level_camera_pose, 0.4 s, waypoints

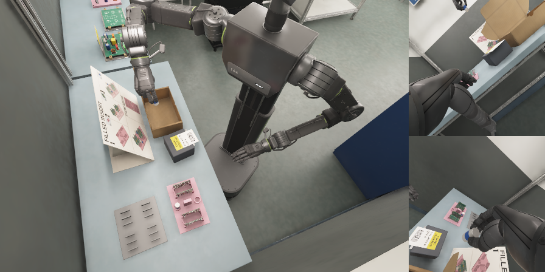R -142 616 514, 9 100 -3, 18 -4 -98, 11, tips 13 25 104, 20 50 105, 6 49 105, -9 36 47, -18 35 43. L 235 935 447, -45 88 -11, 84 47 28, 81, tips 13 10 103, 18 -89 104, 3 -90 105, -11 -90 102, -24 -88 86. Base. Camera 1839, 6 86 51, 100 -7 0
R465654378509600497518496402011t500500500i500500500m500500500r500500500l500500500 L559734362455588489584547528081t500500500i500500500m500500500r500500500l500500500 B500500500

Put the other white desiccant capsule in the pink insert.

R489658343501599512547510412000t500511497i499494498m500495498l501499500 L559734361455588489584547528081
